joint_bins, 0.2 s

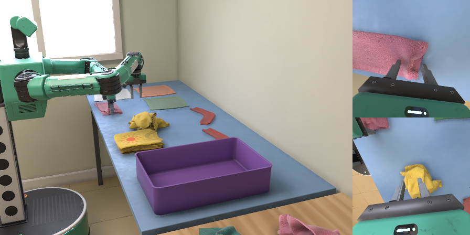R joints 96 31 -87 93 95 -96 -27, 614 -125 154, 0 0 -100, 100 -1 0, 35. L joints 80 27 -88 111 80 -98 83, 499 76 24, 0 13 -99, 0 -99 -13, 58. Torso joints 531. Base. Camera 187 -2062 740, 30 89 -34, 94 -33 -2

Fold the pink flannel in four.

128 128 128 128 128 128 128 81 127 128 127 128 127 129 128 134 128 128 128 128
